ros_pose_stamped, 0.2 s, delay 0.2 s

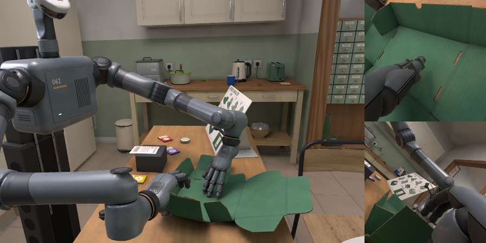R 577 -160 110, 16 64 -75, 2 76 65, 62, tips 17 6 123, 27 85 125, 6 85 125, -16 85 121. L 662 131 27, 16 30 -94, 38 86 34, 29, tips 58 -103 74, 33 -143 96, 6 -155 99, -21 -141 102. Base. Camera 834 -729 522, -35 89 -30, 93 36 -3
right_pose: {position: {x: 0.5766, y: -0.1600, z: 0.1101}, orientation: {x: 0.034, y: 0.935, z: 0.346, w: 0.071}}
right_gripper: {position: 0.0622}
right_thumb: {thumb_x: 0.0169, thumb_y: 0.0064, thumb_z: 0.1234}
right_index: {index_x: 0.0270, index_y: 0.0850, index_z: 0.1247}
right_middle: {middle_x: 0.0056, middle_y: 0.0852, middle_z: 0.1246}
right_ring: {ring_x: -0.0160, ring_y: 0.0855, ring_z: 0.1214}
left_pose: {position: {x: 0.6622, y: 0.1312, z: 0.0268}, orientation: {x: 0.207, y: 0.963, z: 0.166, w: 0.050}}
left_gripper: {position: 0.0291}
left_thumb: {thumb_x: 0.0575, thumb_y: -0.1032, thumb_z: 0.0738}
left_index: {index_x: 0.0333, index_y: -0.1429, index_z: 0.0961}
left_middle: {middle_x: 0.0056, middle_y: -0.1547, middle_z: 0.0993}
left_ring: {ring_x: -0.0214, ring_y: -0.1406, ring_z: 0.1017}
base: {forward: 0.0000, left: 0.0000, turn_left: 0.000}

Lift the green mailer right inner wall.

right_pose: {position: {x: 0.5771, y: -0.1618, z: 0.1647}, orientation: {x: 0.029, y: 0.970, z: 0.231, w: 0.064}}
right_gripper: {position: 0.0607}
right_thumb: {thumb_x: 0.0169, thumb_y: 0.0084, thumb_z: 0.1234}
right_index: {index_x: 0.0270, index_y: 0.0852, index_z: 0.1247}
right_middle: {middle_x: 0.0056, middle_y: 0.0854, middle_z: 0.1246}
right_ring: {ring_x: -0.0160, ring_y: 0.0857, ring_z: 0.1214}
left_pose: {position: {x: 0.6616, y: 0.1311, z: 0.0183}, orientation: {x: 0.208, y: 0.958, z: 0.193, w: 0.048}}
left_gripper: {position: 0.0257}
left_thumb: {thumb_x: 0.0585, thumb_y: -0.1026, thumb_z: 0.0743}
left_index: {index_x: 0.0332, index_y: -0.1428, index_z: 0.0963}
left_middle: {middle_x: 0.0046, middle_y: -0.1476, middle_z: 0.1067}
left_ring: {ring_x: -0.0214, ring_y: -0.1446, ring_z: 0.0967}
base: {forward: 0.0000, left: 0.0000, turn_left: -0.001}
